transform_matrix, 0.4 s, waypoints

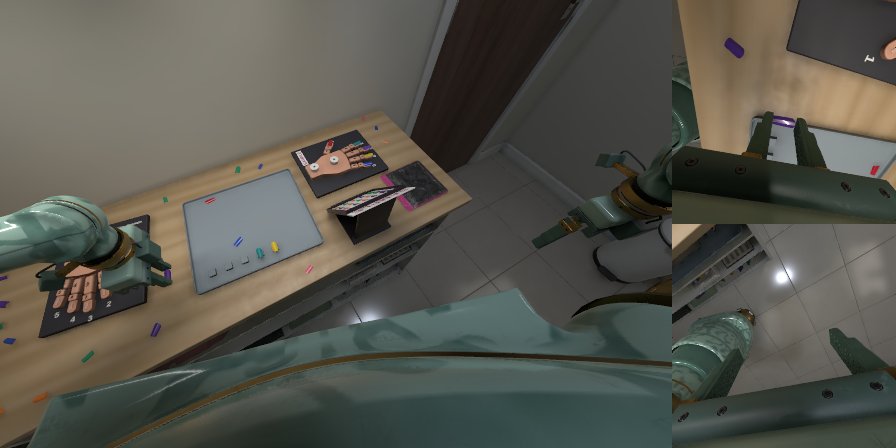R 236 -523 132, 0 0 -100, 0 -100 0, 110. L 353 322 71, 0 0 -100, 98 20 0, 28. Base. Camera 134 -14 549, 48 -10 -87, -21 -98 0
right matrix: 1.000 0.000 -0.001 0.236 0.000 -1.000 0.002 -0.523 -0.001 -0.002 -1.000 0.132; gripper: 0.110
left matrix: -0.204 0.979 -0.002 0.353 0.979 0.204 -0.002 0.322 -0.001 -0.003 -1.000 0.071; gripper: 0.028
base: 0.000 0.000 0.000

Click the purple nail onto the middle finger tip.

right matrix: 1.000 0.000 0.000 0.236 0.000 -1.000 0.001 -0.523 0.000 -0.001 -1.000 0.132
left matrix: -0.195 0.981 -0.001 0.337 0.981 0.195 0.005 0.466 0.005 0.000 -1.000 0.067; gripper: 0.025
